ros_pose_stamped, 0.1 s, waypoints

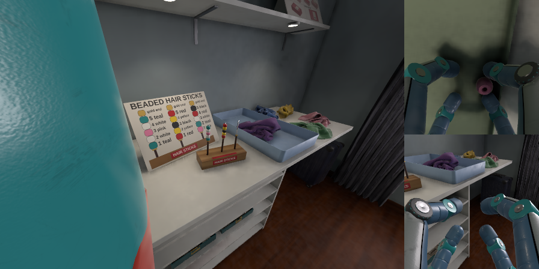R 320 -29 147, 85 53 0, 38 -61 -70, 30, tips 0 -22 123, 22 0 123, 0 21 123, -22 0 123. L 49 654 16, 0 0 -100, 71 70 0, 36, tips 0 25 123, 25 0 123, 0 -25 123, -25 0 123. Base. Head 58 28. Camera 123 77 407, 47 75 -47, 85 -53 0
right_pose: {position: {x: 0.3196, y: -0.0287, z: 0.1466}, orientation: {x: -0.705, y: 0.074, z: -0.554, w: 0.437}}
right_gripper: {position: 0.0295}
right_thumb: {thumb_x: 0.0000, thumb_y: -0.0217, thumb_z: 0.1231}
right_index: {index_x: 0.0215, index_y: 0.0000, index_z: 0.1230}
right_middle: {middle_x: 0.0000, middle_y: 0.0212, middle_z: 0.1232}
right_ring: {ring_x: -0.0215, ring_y: 0.0000, ring_z: 0.1230}
left_pose: {position: {x: 0.0492, y: 0.6538, z: 0.0163}, orientation: {x: 0.385, y: 0.923, z: 0.002, w: 0.000}}
left_gripper: {position: 0.0362}
left_thumb: {thumb_x: 0.0000, thumb_y: 0.0247, thumb_z: 0.1228}
left_index: {index_x: 0.0253, index_y: 0.0000, index_z: 0.1231}
left_middle: {middle_x: 0.0000, middle_y: -0.0249, middle_z: 0.1230}
left_ring: {ring_x: -0.0248, ring_y: 0.0000, ring_z: 0.1230}
base: {forward: 0.0000, left: 0.0000, turn_left: 0.000}
head: {pan: 1.013, tilt: 0.488}

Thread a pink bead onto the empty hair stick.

right_pose: {position: {x: 0.3198, y: -0.0284, z: 0.1466}, orientation: {x: -0.704, y: 0.078, z: -0.552, w: 0.440}}
right_gripper: {position: 0.0294}
right_thumb: {thumb_x: 0.0000, thumb_y: -0.0218, thumb_z: 0.1228}
right_index: {index_x: 0.0213, index_y: 0.0000, index_z: 0.1232}
right_middle: {middle_x: 0.0000, middle_y: 0.0215, middle_z: 0.1233}
right_ring: {ring_x: -0.0213, ring_y: 0.0000, ring_z: 0.1232}
left_pose: {position: {x: 0.0564, y: 0.6540, z: 0.0143}, orientation: {x: 0.385, y: 0.923, z: 0.001, w: 0.001}}
left_gripper: {position: 0.0222}
left_thumb: {thumb_x: 0.0000, thumb_y: 0.0177, thumb_z: 0.1227}
left_index: {index_x: 0.0175, index_y: 0.0000, index_z: 0.1232}
left_middle: {middle_x: 0.0000, middle_y: -0.0169, middle_z: 0.1230}
left_ring: {ring_x: -0.0167, ring_y: 0.0000, ring_z: 0.1230}
base: {forward: 0.0003, left: 0.0000, turn_left: -0.001}
head: {pan: 1.010, tilt: 0.488}
